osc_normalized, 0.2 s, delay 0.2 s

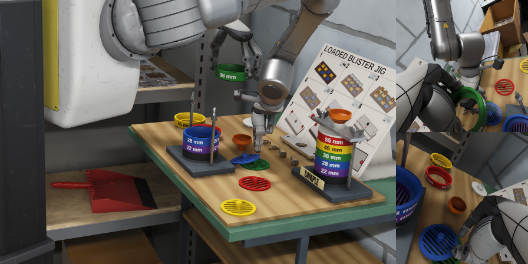R 624 -43 69, 0 0 -100, 73 68 0, 7, tips 16 34 134, 16 68 135, 7 47 77, -11 44 69. L 588 35 261, 0 1 -100, -33 95 1, 88, tips 10 -1 134, 25 -105 137, 7 -105 135, -11 -103 131. Base. Camera -668 -1012 685, 69 63 -34, 69 -72 6

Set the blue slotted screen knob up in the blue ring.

[-0.002, 0.010, 0.001, 0.000, 0.000, 0.000, 0.82, 0.000, 0.000, 0.000, 0.000, 0.000, 0.000, 0.000, 0.000, 0.000, 0.000, 0.000, 0.000, -0.152, 0.063, -0.144, 0.000, 0.000, 0.000, -0.41, 0.000, 0.000, 0.000, 0.000, 0.000, 0.000, 0.000, 0.000, 0.000, 0.000, 0.000, 0.000, 0.000, 0.000, 0.000]
